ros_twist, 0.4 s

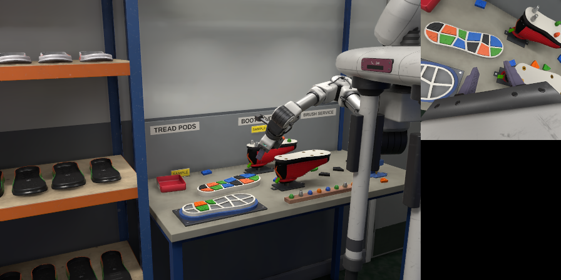R 541 331 183, 66 12 -75, 61 -67 43, 55. Base. Camera -907 768 597, 96 -15 -23, -16 -99 -2

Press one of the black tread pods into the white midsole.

twist: {linear: {x: 0.124, y: -0.225, z: 0.045}, angular: {x: 0.18, y: -0.09, z: -0.71}}
gripper: {position: 0.055}
cmd_vel: {linear: {x: 0.000, y: 0.000}, angular: {z: 0.000}}
